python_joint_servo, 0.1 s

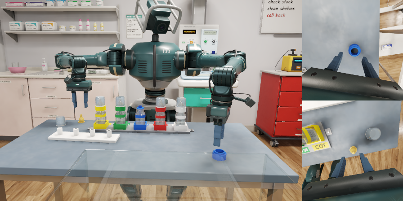R joints 102 98 -103 138 -92 91 -140, 269 -360 90, 0 0 -100, 0 -100 0, 43. L joints 92 27 -100 55 -83 84 -86, 605 233 67, -2 0 -100, 92 -39 -1, 59. Torso joints 348. Base. Camera 1306 36 354, -97 -4 -22, -5 100 1
right.servo_j([1.786, 1.712, -1.794, 2.410, -1.598, 1.585, -2.437])
right.gripper.move(0.043)
left.servo_j([1.600, 0.473, -1.749, 0.962, -1.448, 1.465, -1.498])
left.gripper.move(0.059)
torso.move(0.348)
base.move(0.000, 0.000, 0.000)

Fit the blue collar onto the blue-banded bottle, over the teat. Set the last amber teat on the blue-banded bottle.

right.servo_j([1.839, 1.742, -1.918, 2.405, -1.665, 1.546, -2.466])
right.gripper.move(0.039)
left.servo_j([1.577, 0.456, -1.752, 0.918, -1.454, 1.440, -1.524])
